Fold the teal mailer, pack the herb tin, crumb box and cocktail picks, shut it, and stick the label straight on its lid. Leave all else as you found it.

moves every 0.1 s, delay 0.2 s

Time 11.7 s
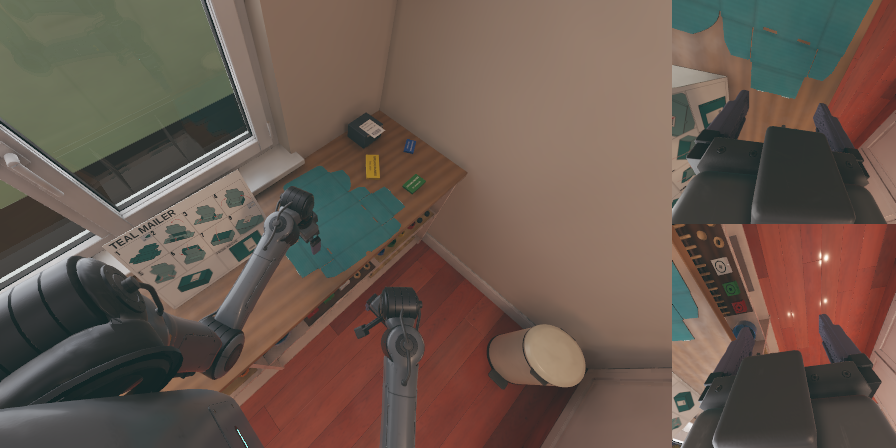C562 R528703279500600500567500426094e518650189 L470701340500600500568500426094e434654257 E548562

hold
E490501
E466505
E433510
E401515
E380518
E373519
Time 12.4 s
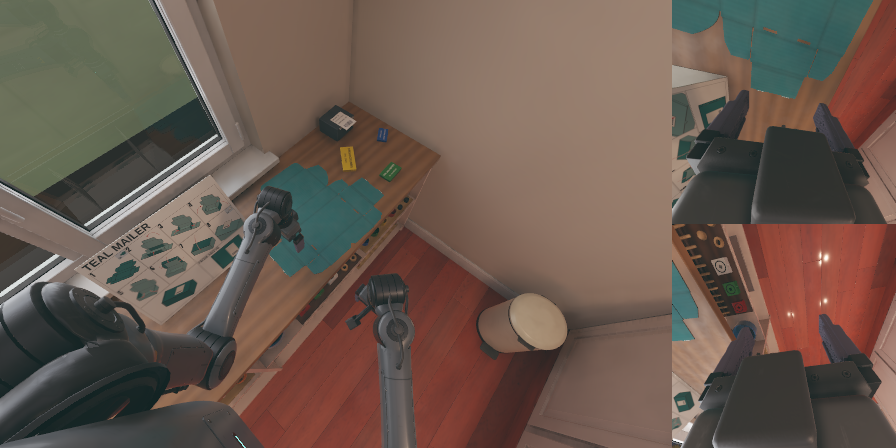C564 R516702286500600500583500444094e527649196 L445701331500600500583500444094e429653242 E535564

E384518
E409514
E445508
hold
hold
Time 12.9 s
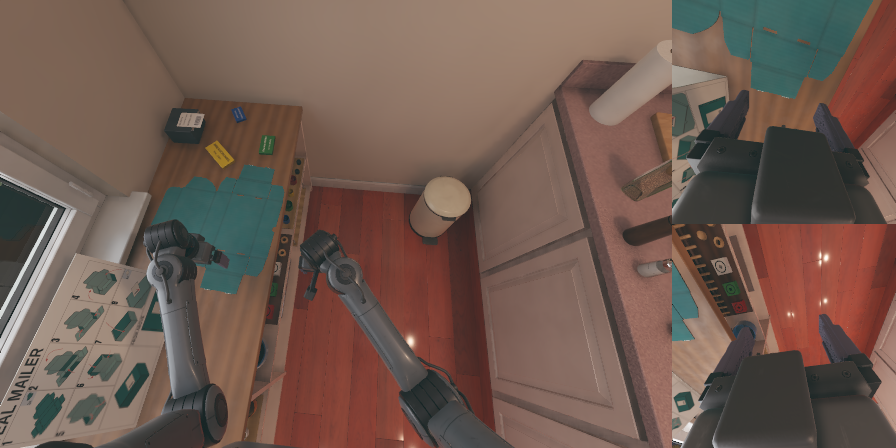C569 R482700289500600500600500498094e541648220 L398699289500600500600500498094e433651205 E502568

hold
hold
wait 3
B502498504
B505495510
B509491517
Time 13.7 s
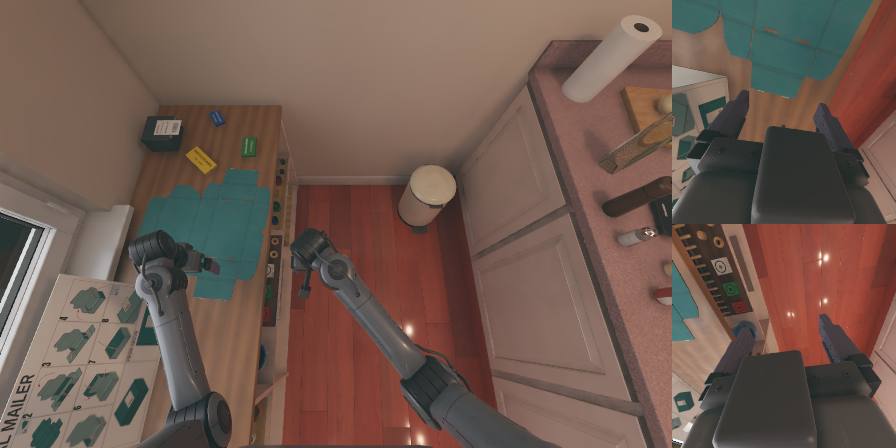C569 R480700289500600500600500501094e541648221 L396699286500600500600500502094e434651204 E500569

B512487524
B516484531
B520481538
B523478544
B526475550
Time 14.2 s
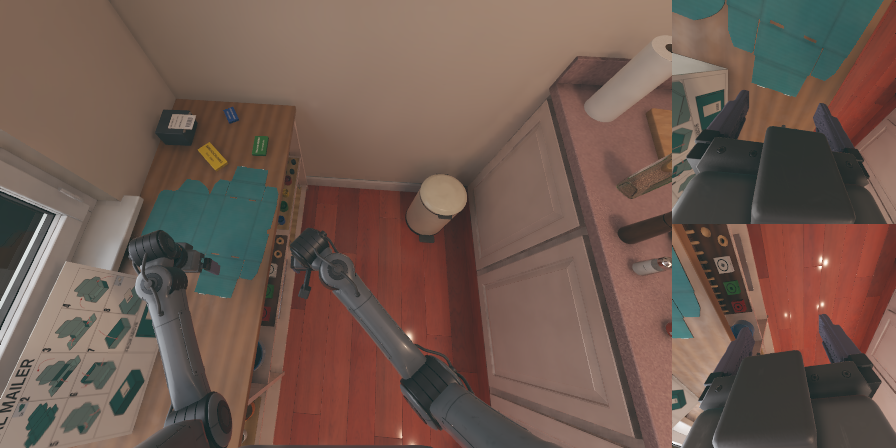C569 R480700289500600500600500501094e541648221 L396699286500600500600500502094e434651204 E500569

B529472555
B532470561
B534468565
B537466569
B539465573
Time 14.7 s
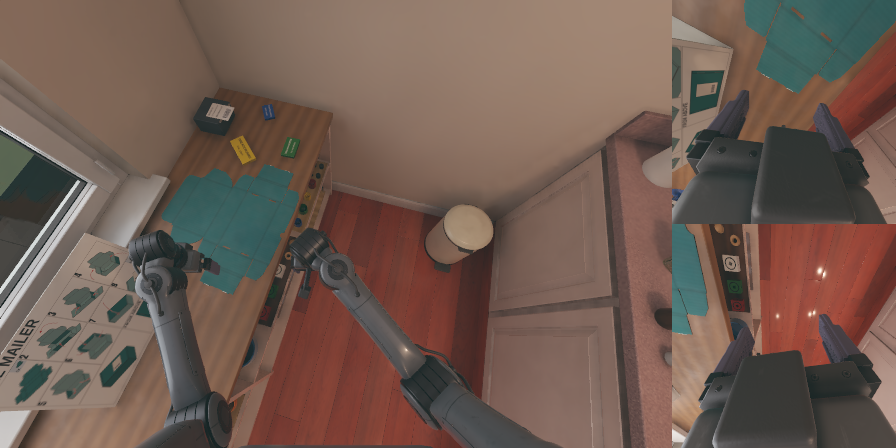C569 R480700289500600500600500501094e540648218 L396699286500600500600500502094e432651203 E500569

B541463576
B542462579
B543462580
B543461581
B544460582
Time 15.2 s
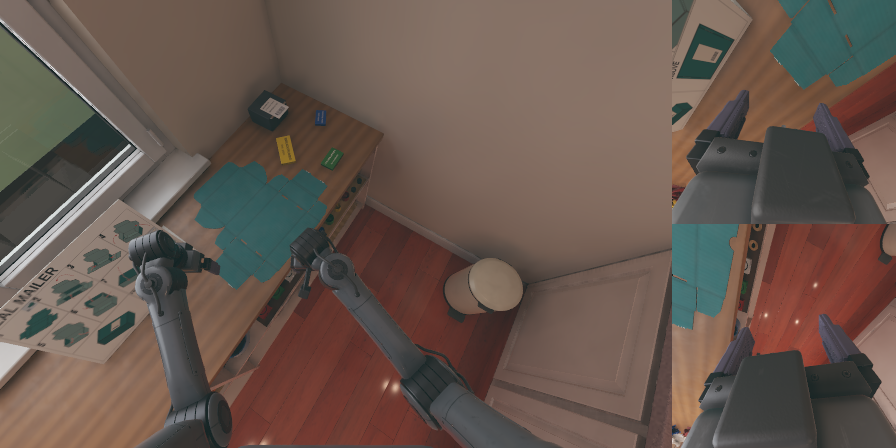C569 R481701289500600500600500501094e541647221 L396699286500600500600500502094e434651204 E500569

B544460583
B544461582
B543462580
B542462578
B540463576
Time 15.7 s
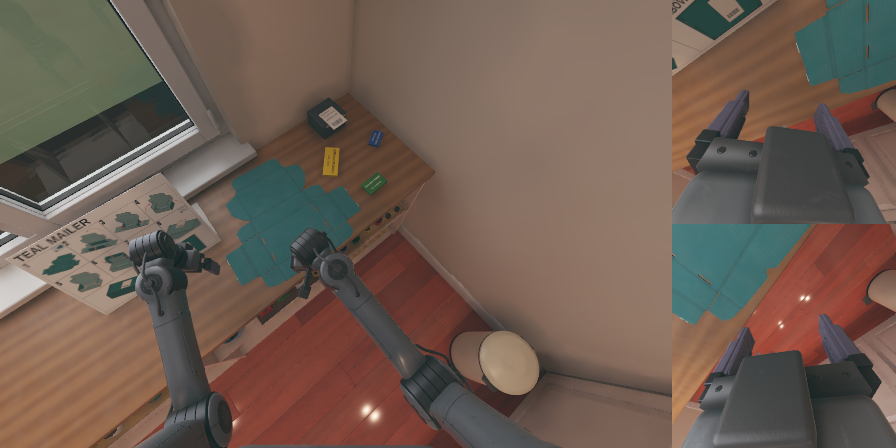C569 R481700289500600500600500501094e541648221 L396699286500600500600500502094e434651204 E500569

B538465572
B536466569
B534468565
B532470560
B529473555
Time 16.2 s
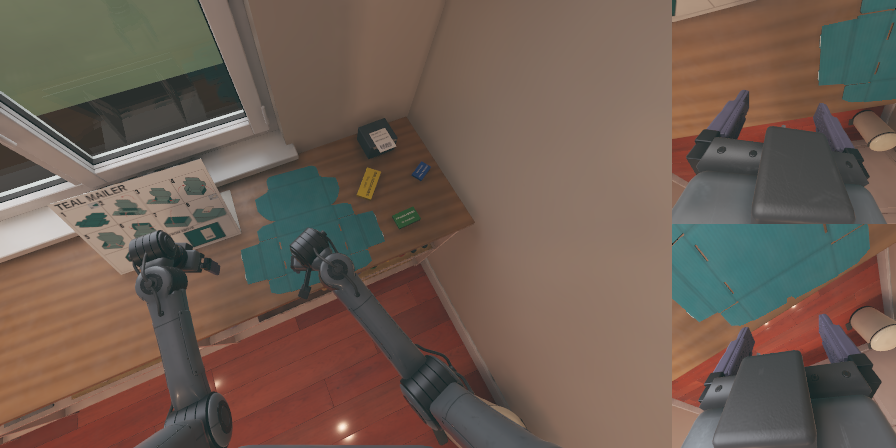C569 R481700289500600500600500501094e541648221 L396699286500600500600500502094e434651204 E500569

B526476550
B523478544
B519481537
B515484530
B512488524
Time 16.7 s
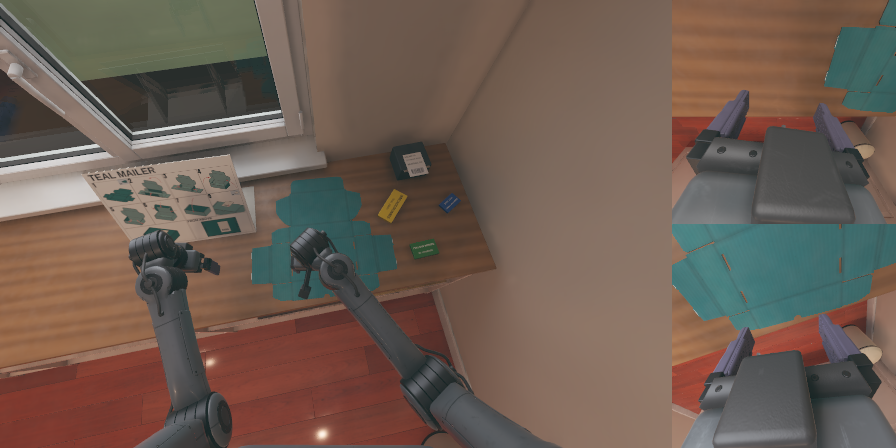C569 R481700289500600500600500501094e541648221 L396699286500600500600500502094e434651203 E500569

B509491517
B505495510
hold
hold
hold
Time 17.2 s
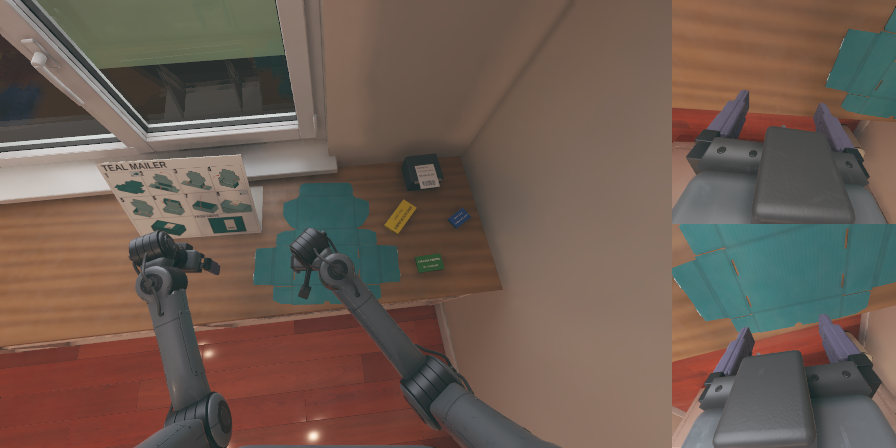C569 R481700289500600500600500501094e541648221 L396699286500600500600500502094e434651204 E500569

hold
hold
R500503500e500503500 L500503500e500503500
R500511500e500511500 L500511500e500511500
R500518500e500518500 L500518500e500518500
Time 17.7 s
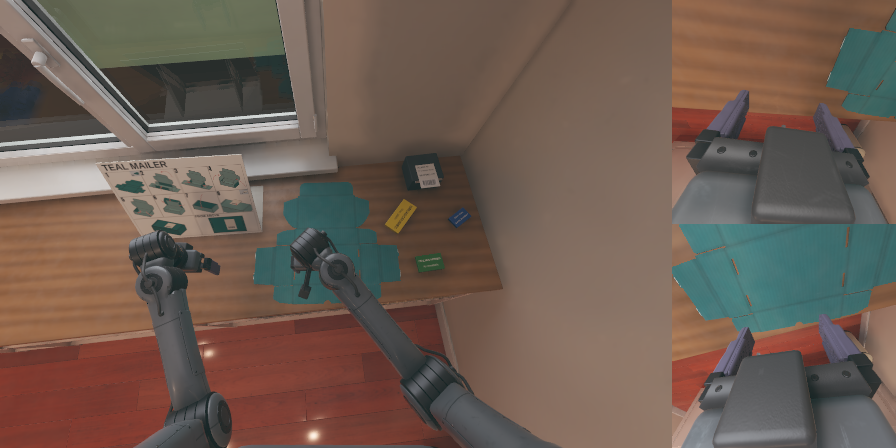C569 R480701289500600500600500501094e541648221 L396699286500600500600500502094e434651204 E500569

R500520500e500521500 L500520500e500521500
R500517500e500518500 L500516500e500518500
R500510500e500511500 L500510500e500511500
hold
hold
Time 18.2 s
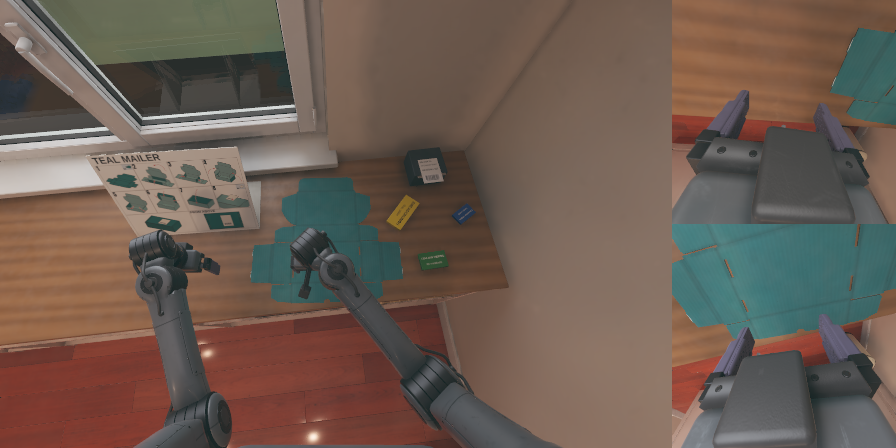C569 R481700289500600500600500501094e541648221 L396699286500600500600500502094e434651204 E500569

L500500500
hold
hold
R505501503500500501460 L502501502501501500460
R512502507501499502460 L505503504503502501460
R523503512502499502460 L511506507505504502460
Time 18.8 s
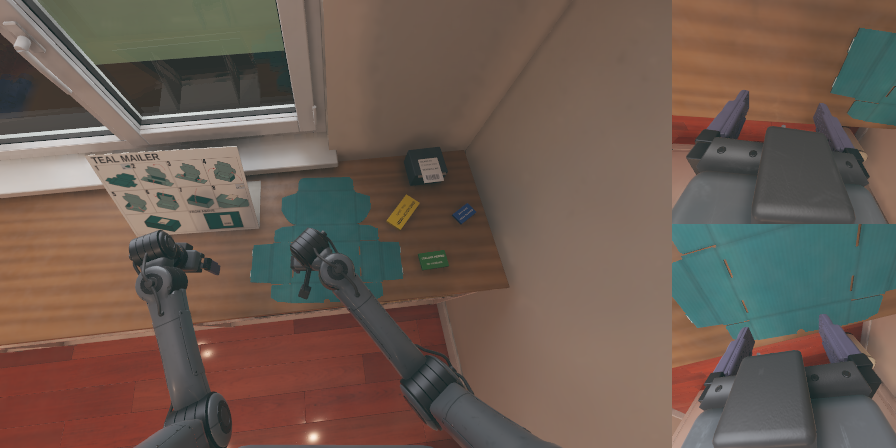C569 R481701289499600500600501501094e541648221 L397699286500600501600500501094e434651203 E500569

R531505517502500502500 L515508509507506503500
R535506520502500501460 L518508513507506502460
R536506521503500500469 L521508515505505502463
R537505522504501499500 L528507519499502505500
R537505521504501499500 L534506520493499508500
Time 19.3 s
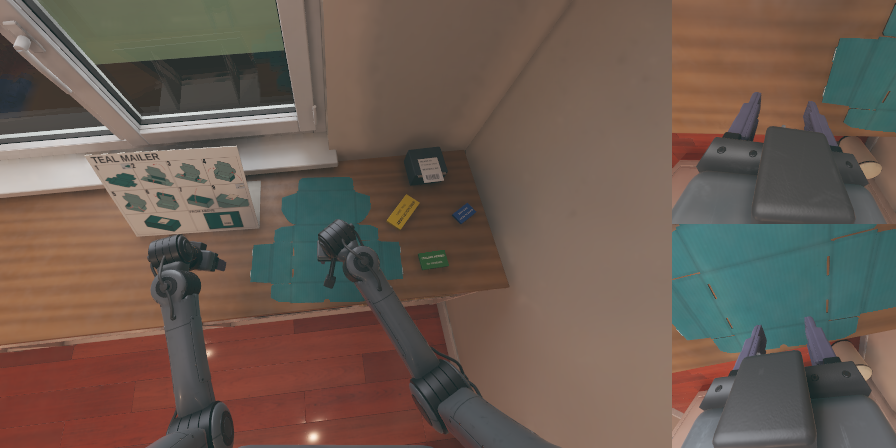C569 R497703299497600504600503502054e547649220 L405703292496599511600505492048e435651200 E500569

R536505522503501499500 L539505522496496508500
R536506522502501499500 L544505523503493506500
R537507520502501499500 L547506524513491504500
R535508520 L546507525521491501500
R528512521500500501500 L541511524522494497500
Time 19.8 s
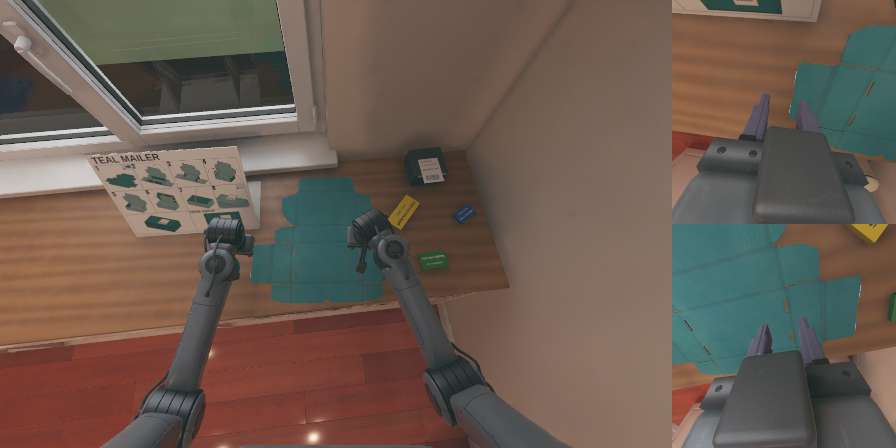C569 R520707312498600510600502501040e553649222 L430707306481597516598518505040e419649209 E500569

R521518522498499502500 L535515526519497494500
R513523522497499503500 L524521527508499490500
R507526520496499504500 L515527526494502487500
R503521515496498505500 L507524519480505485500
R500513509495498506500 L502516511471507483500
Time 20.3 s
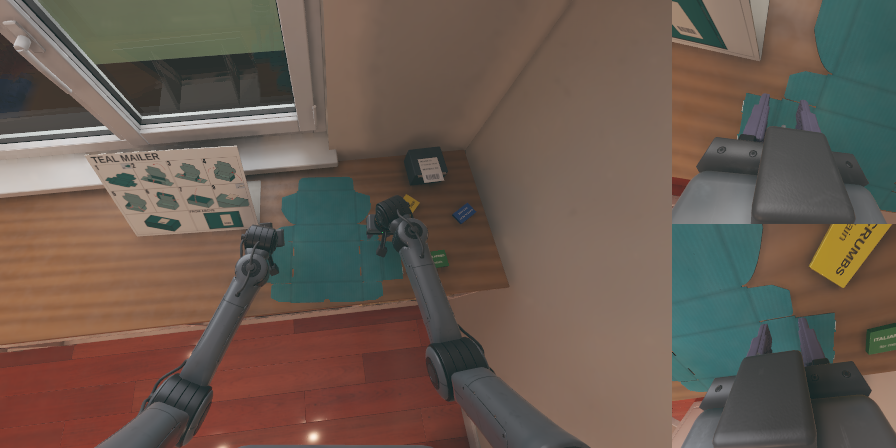C569 R528718323494600505600506502040e552645234 L443717319493595530599504511040e429650215 E500569

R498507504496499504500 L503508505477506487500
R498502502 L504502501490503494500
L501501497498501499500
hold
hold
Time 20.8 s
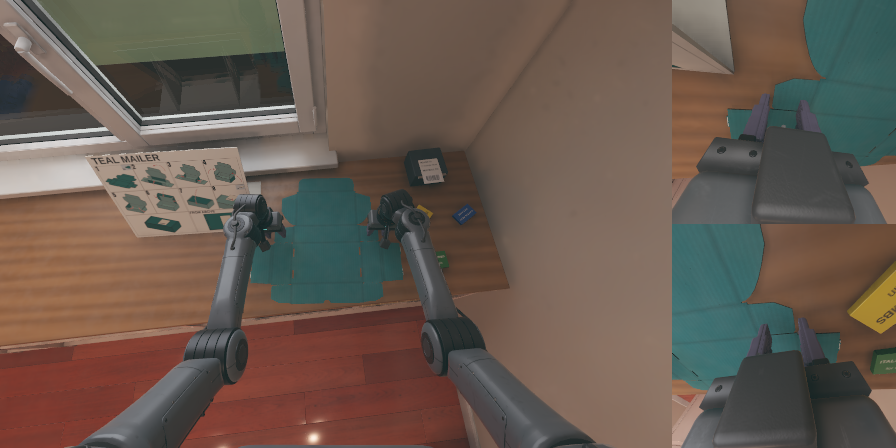C569 R528721325488599499599512503040e550642241 L444721322512599500599488504040e440644234 E500569

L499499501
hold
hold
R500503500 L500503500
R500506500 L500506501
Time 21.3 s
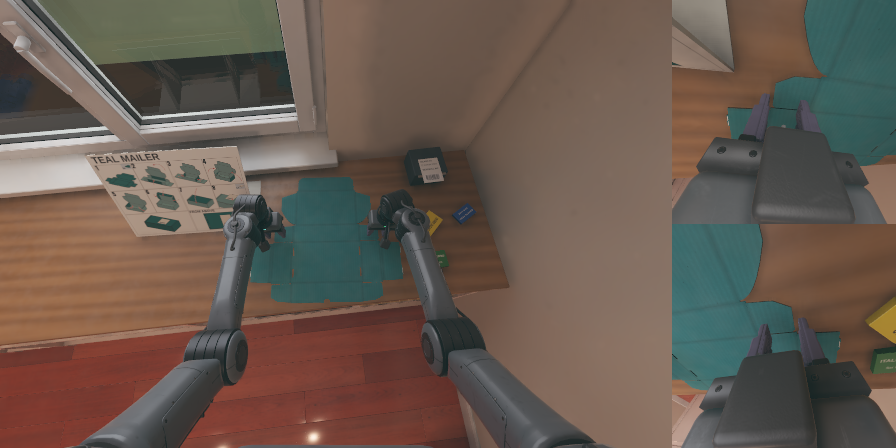C569 R528721325488599499599512503040e550642241 L444721322512599500599488504040e440645234 E500569

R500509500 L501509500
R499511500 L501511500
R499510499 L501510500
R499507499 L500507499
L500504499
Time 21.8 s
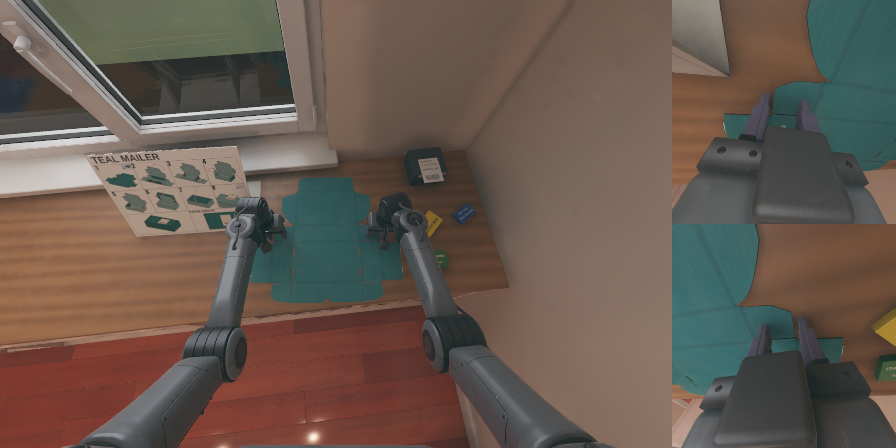C569 R527726325488599499599512503040e551641242 L445726322512599500599488504040e439644235 E500569

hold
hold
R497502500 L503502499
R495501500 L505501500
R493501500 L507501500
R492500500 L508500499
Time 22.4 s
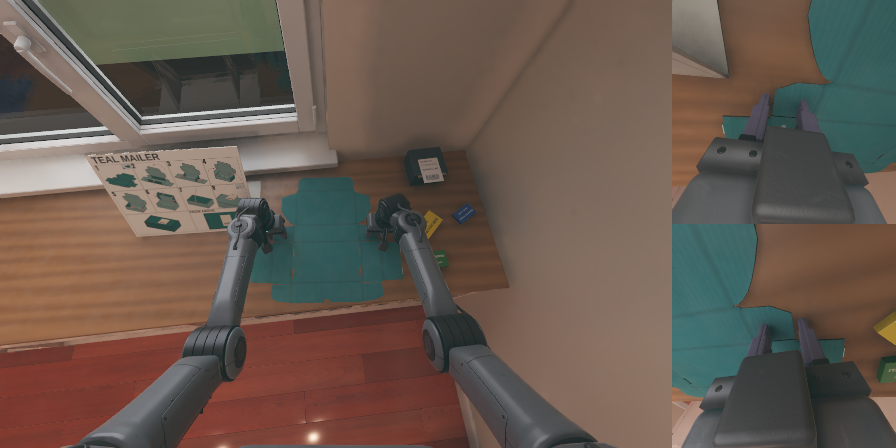C569 R527726325489599499599511503041e550641242 L445726322511599501599489504041e439644236 E500569

R493497500 L506497499
R495493499 L504492499
R495488500 L505488500
R494487500 L506488500
R493489500 L507489500
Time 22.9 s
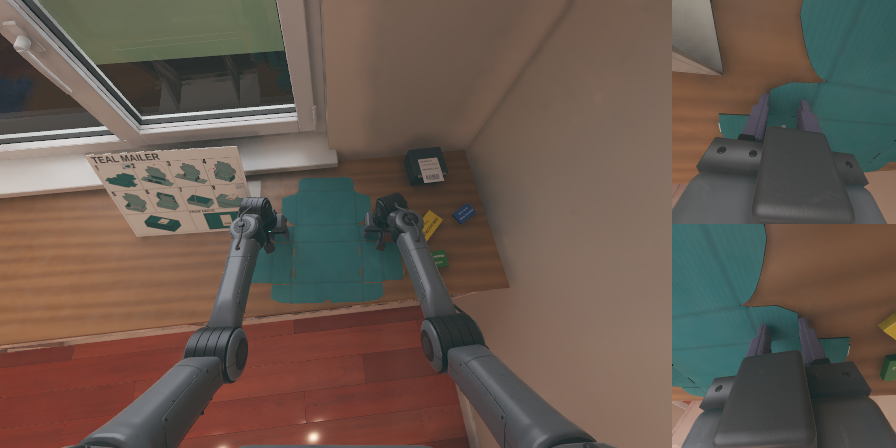C569 R525724325489599499599511503042e550642242 L447724322511599501599489504041e440644234 E500569

R494492499 L506492500
R501500500 L499500500
R507508500 L492508500
R508513500 L492513500
R504514500 L496514500
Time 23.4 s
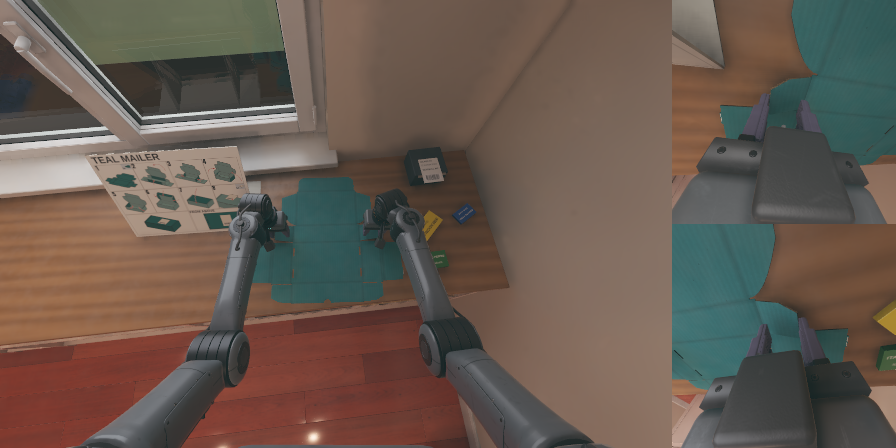C569 R525721325489599499599511504040e550642241 L447721322511599500599489504040e440644234 E500569

R499510500 L502510500
R495503500 L505503500
R494495500 L505496500
R495489500 L504490500
R492486500 L508486500
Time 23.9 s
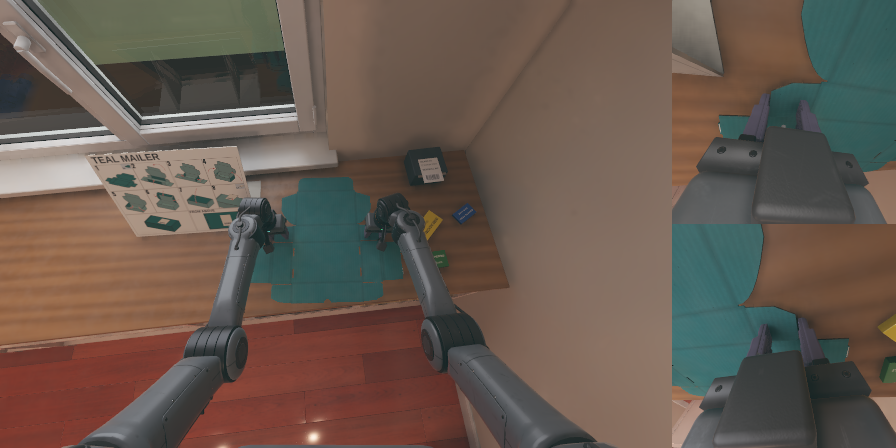C569 R526726325488599499599512503041e550641242 L446725322512599501599488504041e440644235 E500569

R489484499 L511484500
R484485499 L516486500
R480489499 L521489500
R474494499 L526494500
R473498498 L528498499
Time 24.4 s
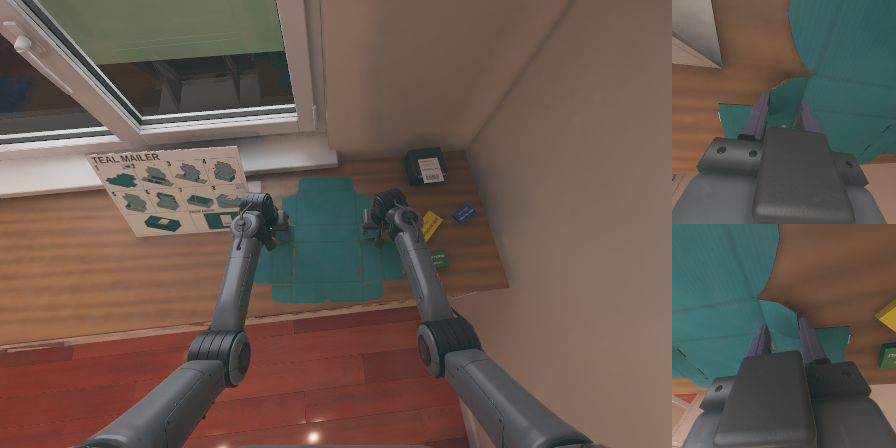C569 R521718325489599499599511503041e547642240 L450718322511599501599489504041e442645233 E500569

R472500498500500502500 L528500499500500498500
R471503499500500503500 L528502501500500497500
R473507499500500505500 L527506501500500495500
R477508499500500507500 L524509500500500493500
R483509500500500506500 L518510500500500494500
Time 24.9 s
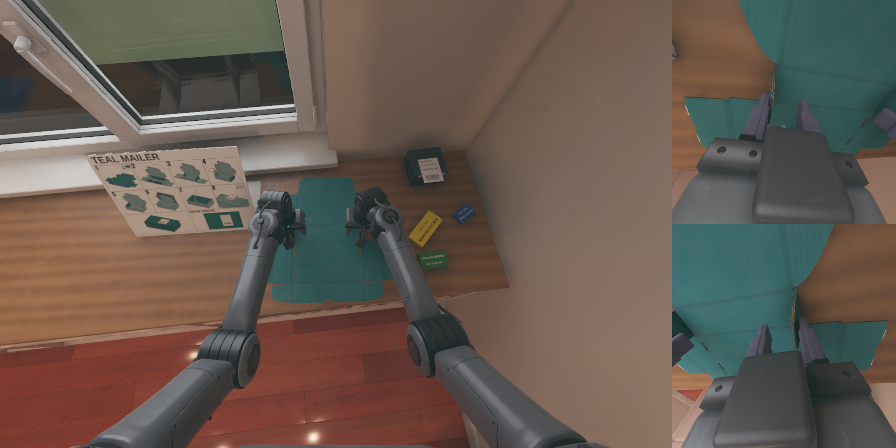C569 R506717324486599499599514503041e541640242 L465717323514599500599486504040e448643235 E500569

R488511500500500504500 L512511500500500496500
R493511500 L507510500
R497509500500500501500 L503509500501500499500
R499505500 L501506500
R501501500 L499502500
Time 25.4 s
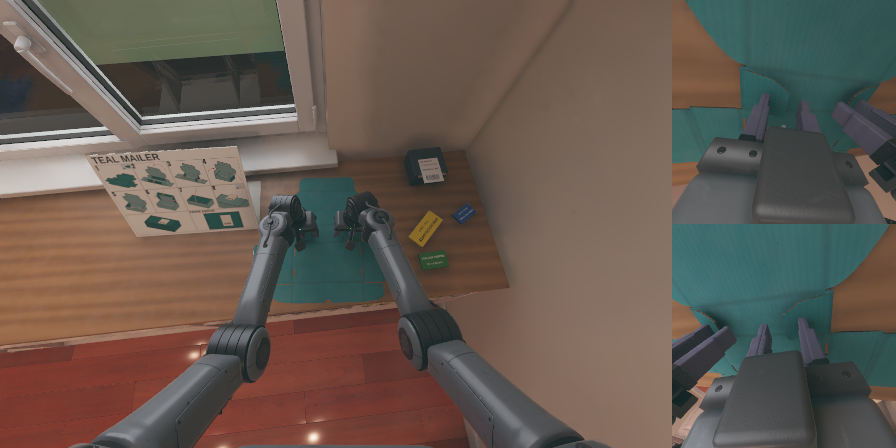C569 R499723324478598499598522503040e538638245 L473723323522598501598478504040e451642237 E500569

R504493500 L495493500500500501500
R509485500500500498500 L491485500499500502500
R517484500500500494500 L484483499499500505500
R524486500500500493500 L476486500500500507500
R527492500500500494500 L472492499500500506500
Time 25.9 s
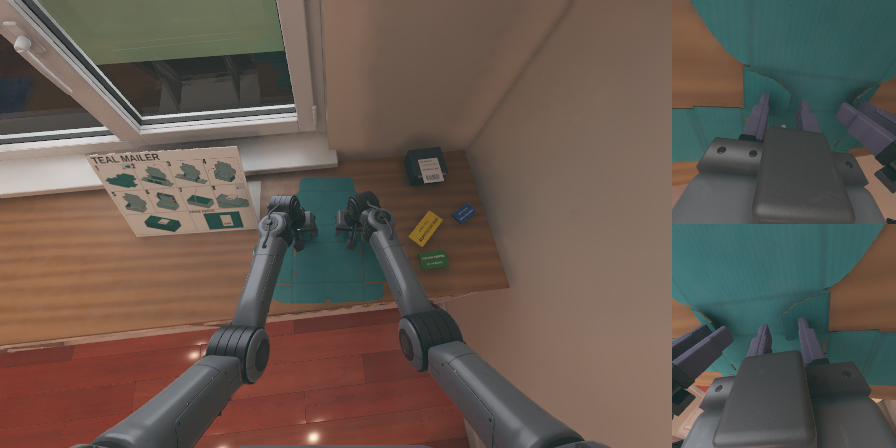C569 R502719324480598499598520503040e540640242 L470719323520598501598480504040e449643235 E500569

R527499501500500496500 L473498499500500504500
R520504502500500496500 L481503501500500504500
R511505502500500495500 L489506502500500505500
R504503502500500496500 L495504502500500504500
R501501501
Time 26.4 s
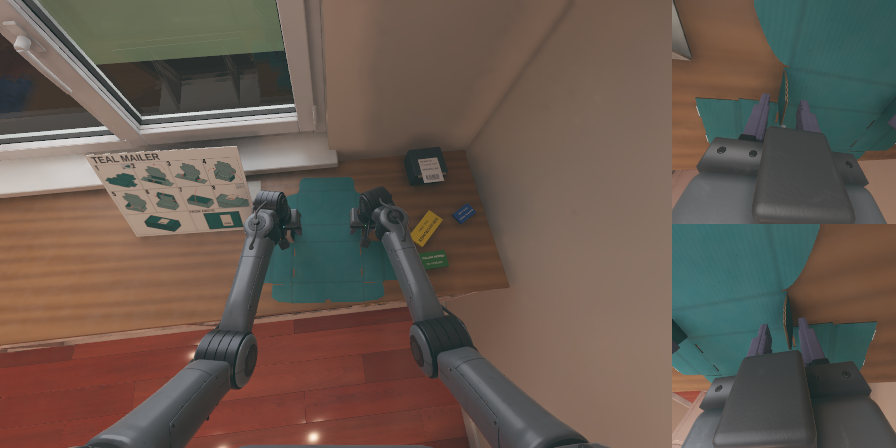C569 R515718325491600499599509503040e545641242 L458717322509600500599490504040e443644234 E500569

hold
R501500500500500500460 L500500499500500500460
hold
R500500500 L500500500
hold
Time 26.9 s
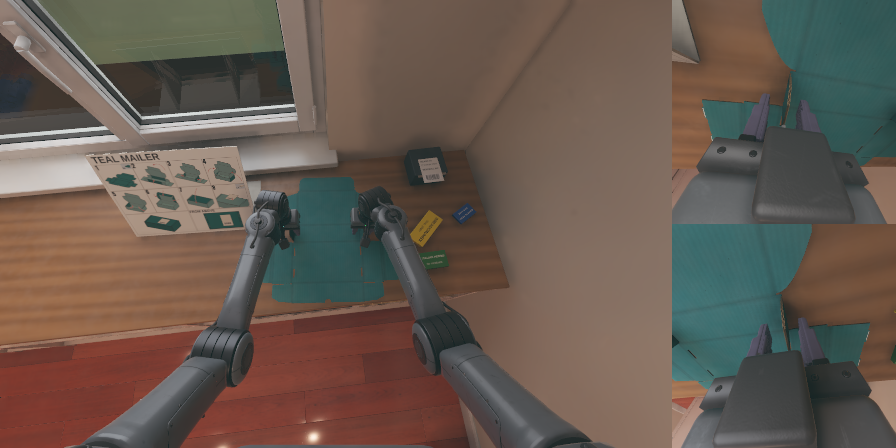C569 R515718325493600499600507503040e546641242 L457718323507600501600493504040e442644234 E500569

hold
hold
hold
hold
R500500499 L500500499
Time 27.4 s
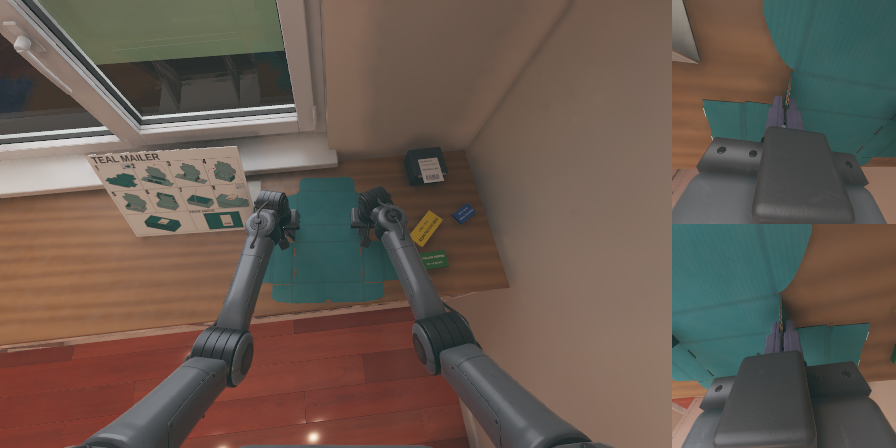C569 R515718325493600499600507503007e546641242 L457718323507600500600493504007e443644235 E500569

R499500496500499500500 L500500495500499500500
R499500493500497500500 L500500488500498500500
R498501487500496500500 L499500479500496500500
R498501483500495500500 L498501473500495500500
R498500485500496500500 L499501477500496500500
R499500491500497500523 L499500485500497500523
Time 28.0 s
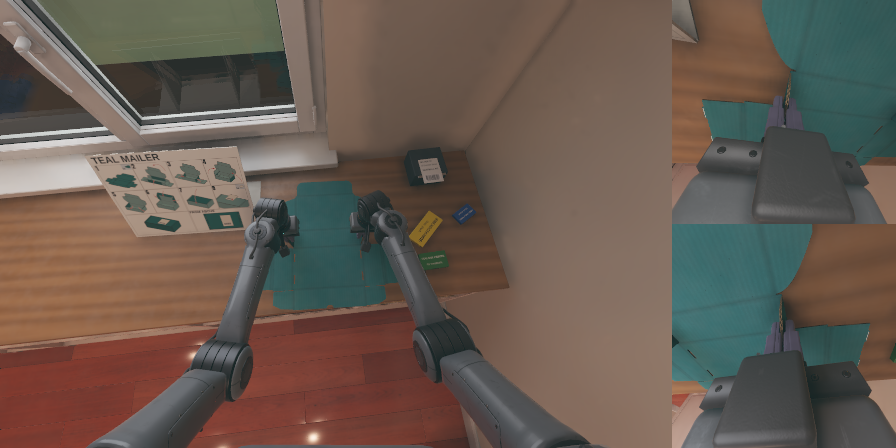C569 R515718319493600499599507510007e546643237 L456718313507600501599493510006e442647225 E500569

R499500497 L500500494
L500500498
hold
hold
R500500500
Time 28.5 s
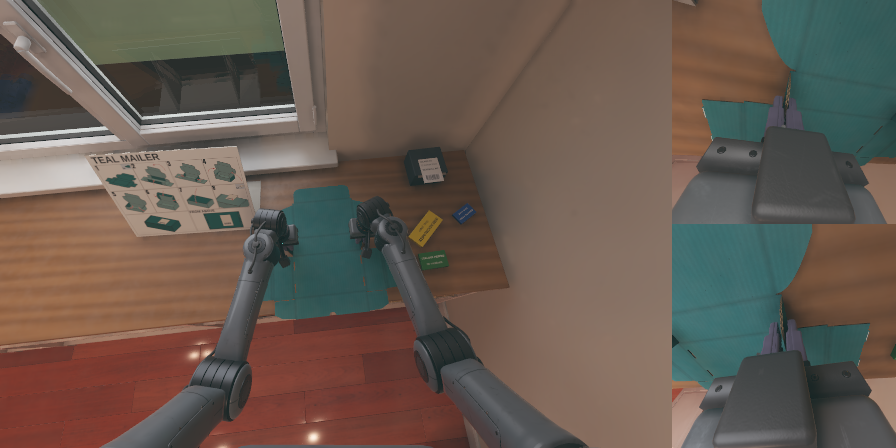C569 R514718317493600499599507512026e547644235 L456718310507600501599493512018e442649221 E500569

hold
hold
R500498500e502498501 L500498500
R500492500e502491501 L500492500e500491501
R500483500e501483501 L500484500e500483501
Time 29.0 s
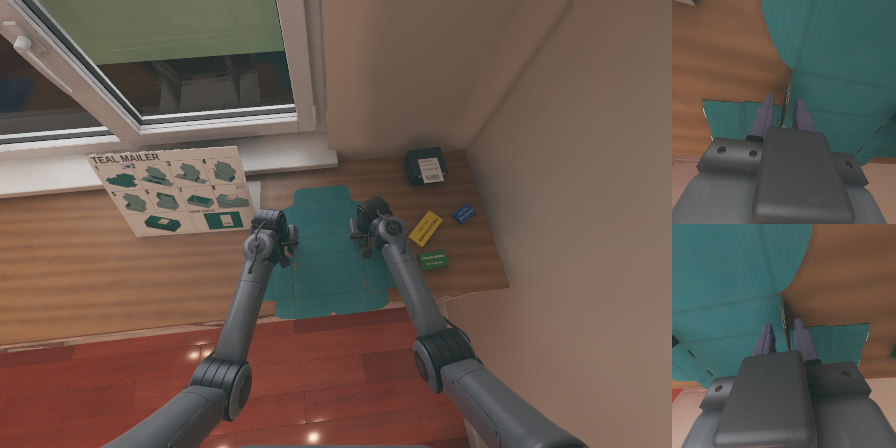C569 R514718317493600499599507512030e547644235 L456718310507600501599493512029e442649221 E500569

R500477500e500479500 L499477501e500479501
R500474501e499479499 L499474500e500479500
R500476500e499480499 L500476500e500479500
R500478500e500480500 L500478500e500479501
R500482500e501480501 L500482500e500479501
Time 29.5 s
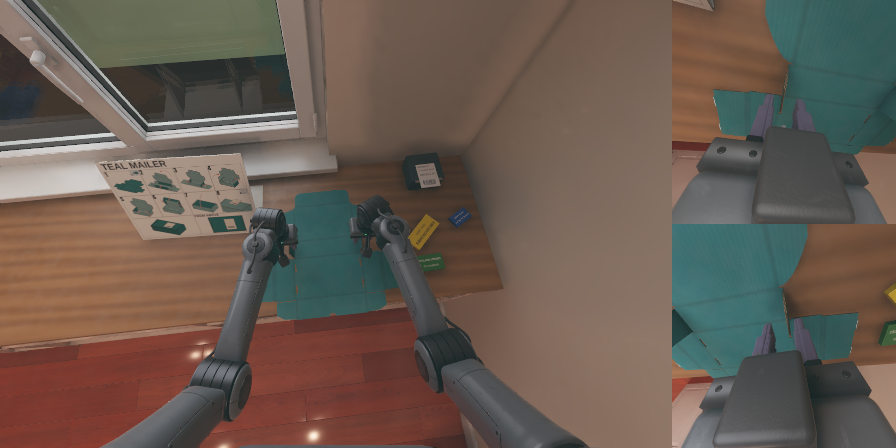C569 R514716317493600499599507512030e547646235 L456716310507600501599493512029e442650220 E500569

R500489500e501481502 L500489500e500481502
hold
hold
hold
hold
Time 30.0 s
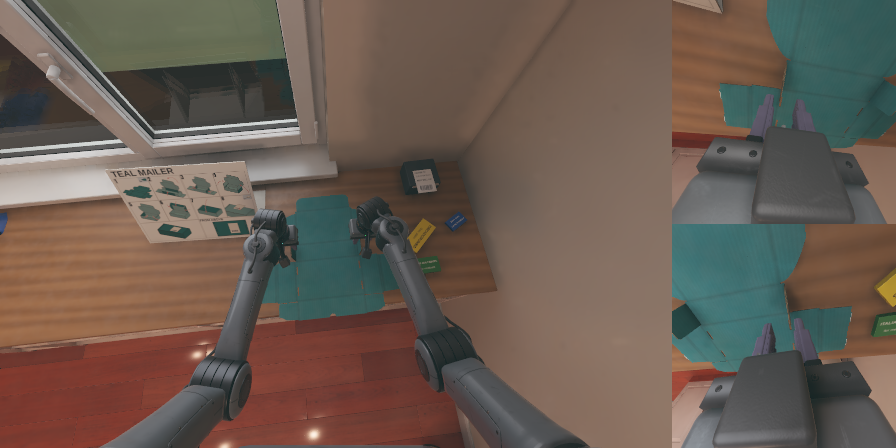C569 R514718317493600499599507512030e547644235 L456719310507600501599493512029e442649221 E500569

hold
B502499504
B507497517
B513494531
B515492537
B513493531
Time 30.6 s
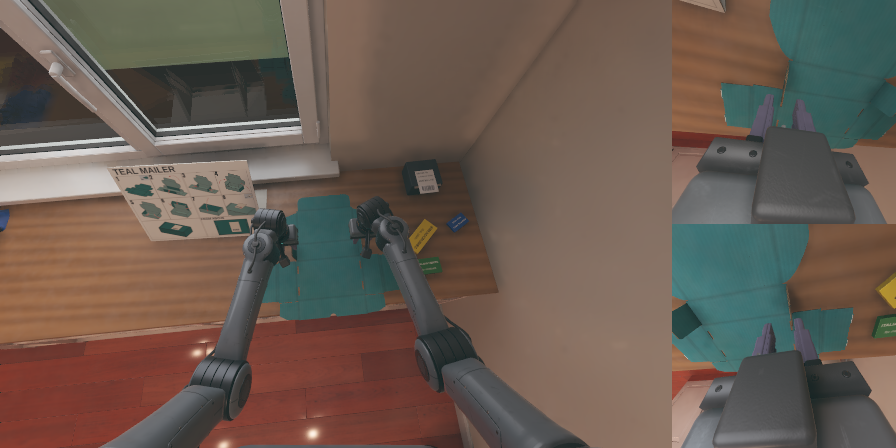C570 R514718317493600499599507512030e547644237 L456718310507600501599493512029e442649221 E500569

B506497515
hold
L500500498
hold
hold
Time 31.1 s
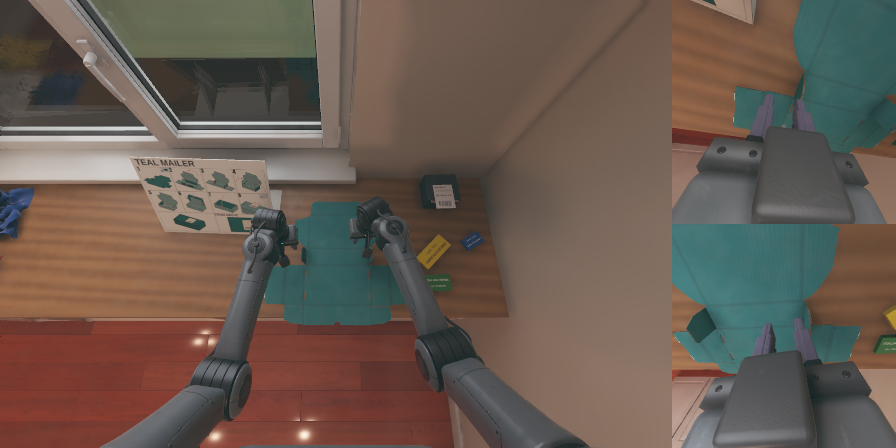C569 R514718317493600499599507512030e547644235 L456718310507600501599493512029e442649221 E500569

hold
hold
R501501493502502500470 L502501500492498506511
R503502485505505500500 L503501499484497512500
R506504473509508501500 L504501500483496515500
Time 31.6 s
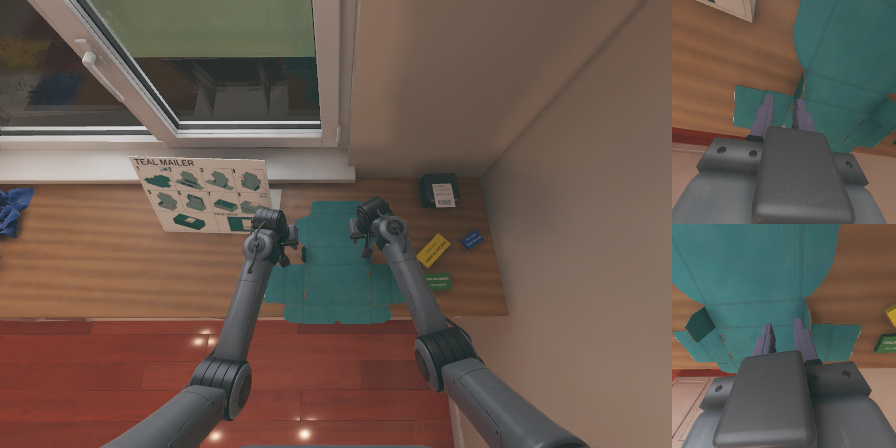C569 R514718316493600500599507511030e548645233 L456718310503600496599497513029e441648224 E500569

R507505463513511501500 L506502498486496515500
R508506455515513501500 L507503497491497514500
R508506453516514501500 L508503497496497513500
R507505453516515502500 L507502498503498513500
R506505454516515503500 L507502499509500512500
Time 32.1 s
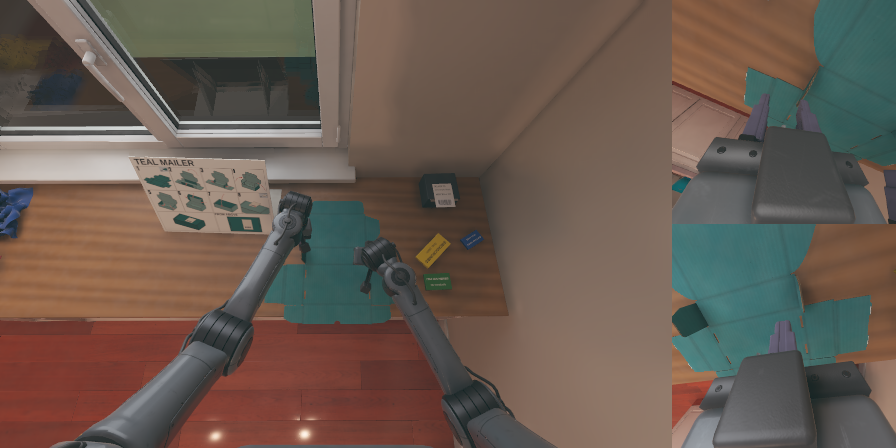C569 R519721296494597526599508491000e566651205 L460720309478594474595527518040e443640243 E500569

R504506456514516504500 L507503498515501511500
R501506460512519507500 L507503499521502510500
R496505464510522511500 L506504498526503509500
R492505468509524514500 L507504497528504508500
R490506471509525516500 L508504497529506506500
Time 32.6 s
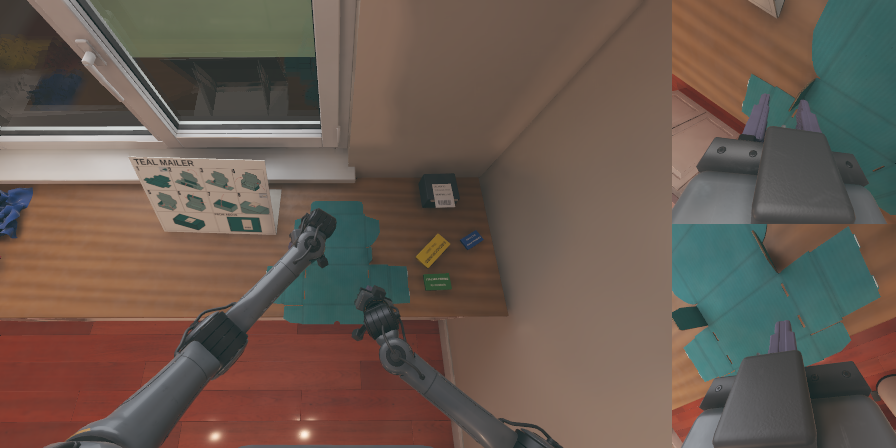C569 R520723273496587550589526461000e582647188 L463721309458590505588539528040e435643238 E500569

R489506473508526517500e483496469 L508503498530506504500
R488507474508526518500 L508504496530502501500
R488509474507525518500 L509505496529498497530
R488515473506523517500 L510505494528492490500
R487522474506521516500 L511505493525487484500
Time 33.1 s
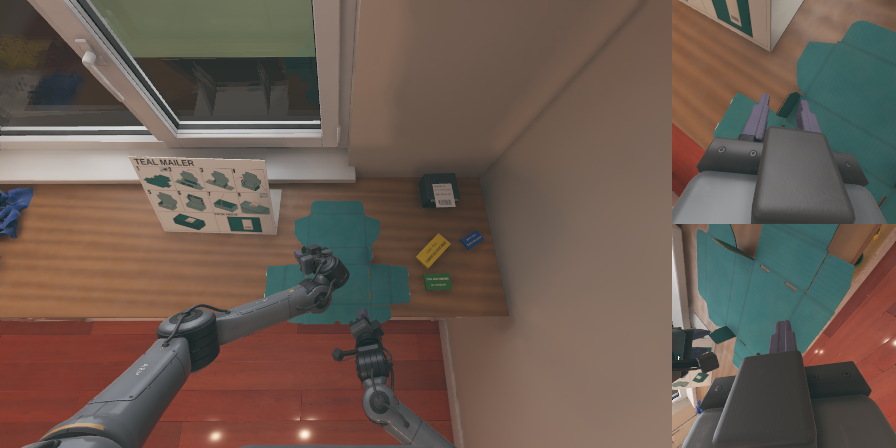C569 R514727258497577563547557433000e571644171 L468723307453570554587524544041e428640242 E500569

R486529477505518515500 L511506492519483478500
R486535481504515513500 L512507491513480474500
R488537491503511510500 L512509491503477471500
R490535500502508508500 L513511492494477470500e493510474
R495526509 L511515495487478472500e492508476
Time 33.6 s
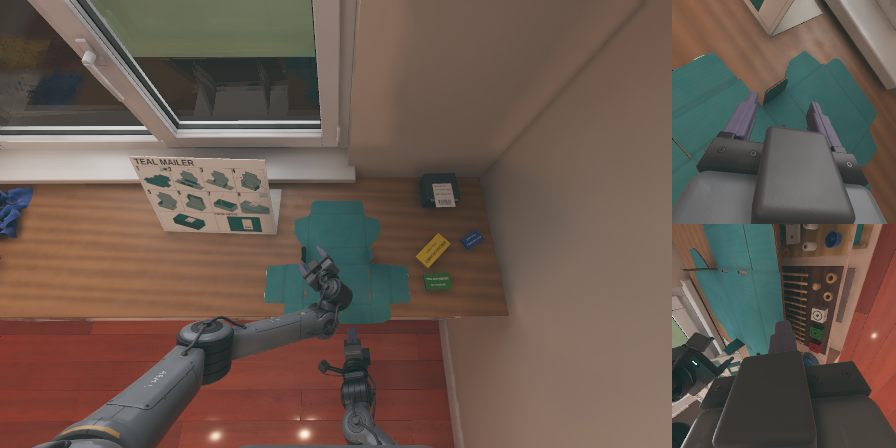C569 R507746247499571571506571429000e554644168 L475728302463574556558471576071e434645233 E500569

R498517514499502502500 L510517496482479473500e499507477
R500511514499501501500 L509518497478480476500e511506482
R500506511 L507520498474482479500e526502495
R500501508 L507521498473485481500e534495511
R501500505 L508519496481487486500e527492516
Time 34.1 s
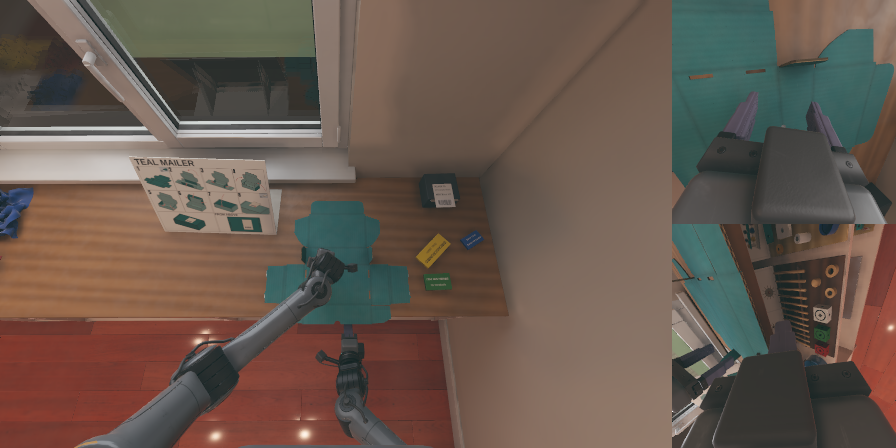C569 R505753253499571571501571429000e547647177 L480737301486598517516485598071e438648224 E500569

L507518496493489493500
L503514497499493498500
L501508499
L500506500
hold
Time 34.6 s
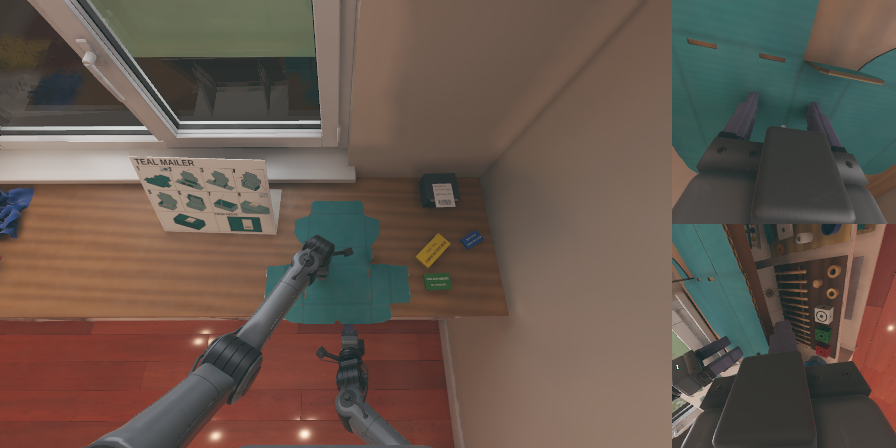C569 R506753254499571571501571429000e547647178 L482744300499600500498500600070e447645230 E500569

hold
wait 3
R502499500
hold
hold
hold
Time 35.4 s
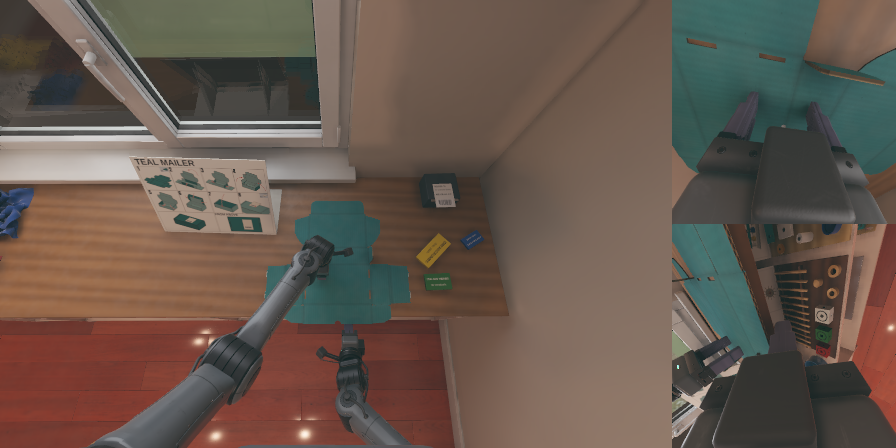C569 R506753254499571571501571429000e548647178 L482744300499600500498500600070e446646229 E500569

R500494501
R500487502
R501482501e512498491
R502481501
R502479503
R501478505
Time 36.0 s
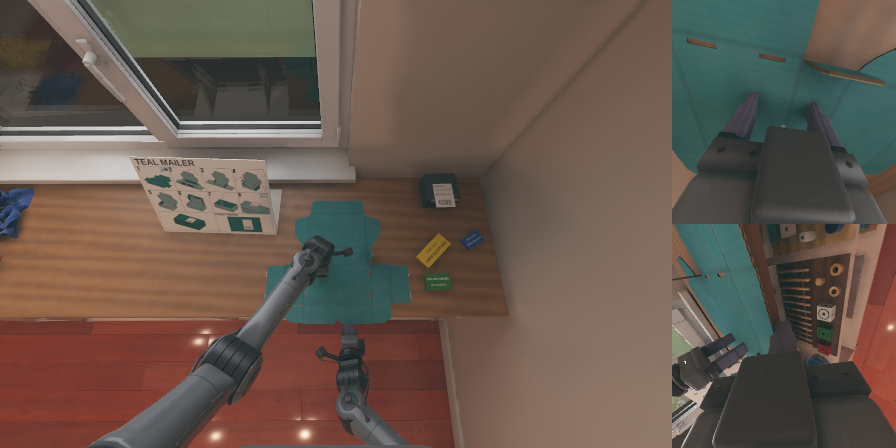C569 R506746254499571570501570429000e552646174 L482744300499600500498500600070e447645230 E500569

R500478509500500500500 L500507499
R500480512498500500500
R500482517497500500500
R500486520496500500500
R500490523496500500500
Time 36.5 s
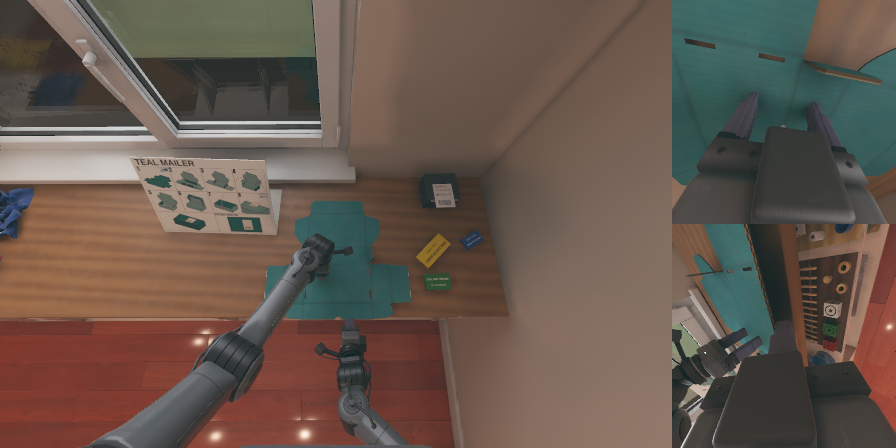C569 R506737258499573568501568427000e555645171 L482744300499600498498502600071e447645231 E500569

R499494525497500501500e499506514
R498498524497500501500e499506517 L499507497
R499501522497500500500
R499504520497500500500
R499506519498500500500
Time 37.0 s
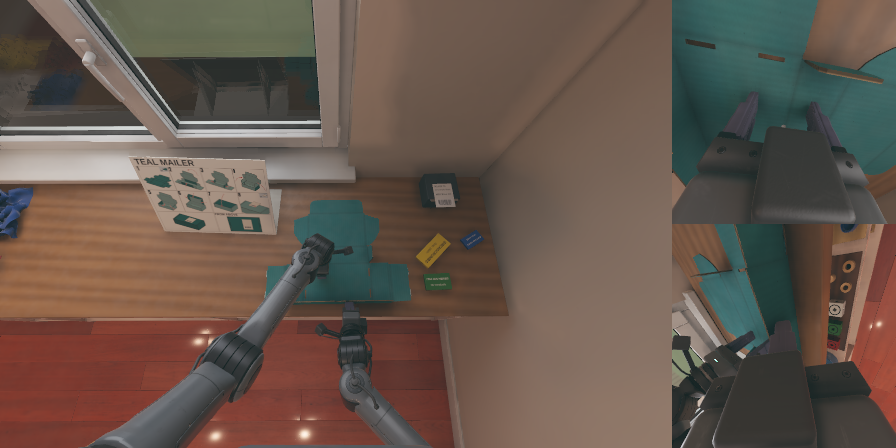C569 R506734269499579561501561421000e554647178 L482744300499600499497501600070e447645230 E500569

R499507517498500501500
R499507515498500501500
R500507512
R500507509
R500507508
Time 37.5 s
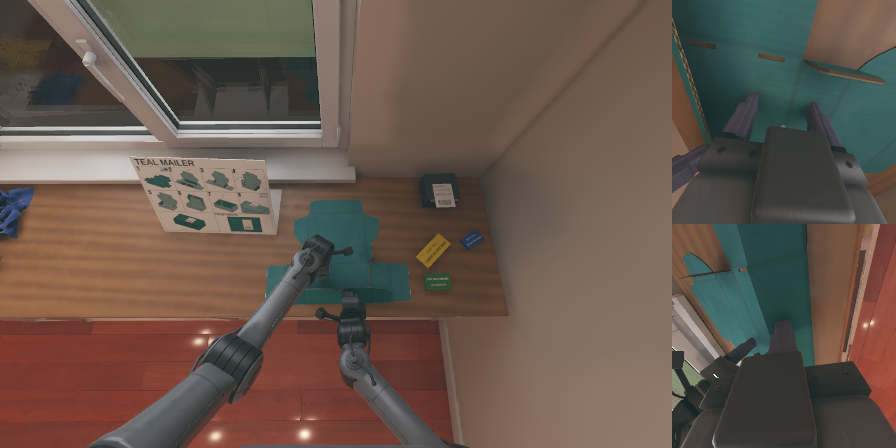C569 R505737276499582557501557418000e551649184 L482744300499600500497500600070e447645230 E500569

R500507507
R500507507
hold
hold
R500505505
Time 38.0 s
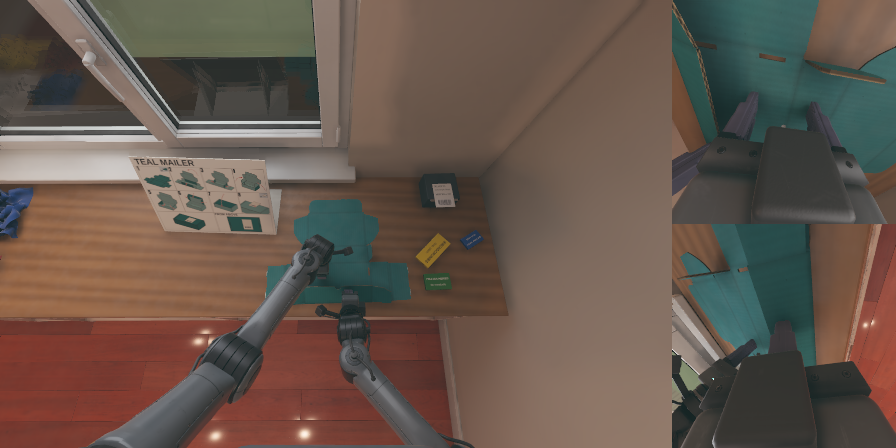C569 R505738277499582557501557418000e551649185 L482744300499600500497500600070e447645230 E500569

R500502503 L499506497
R500498500
R500493493502500500500
R500489486504500500500
R500490480505500500500
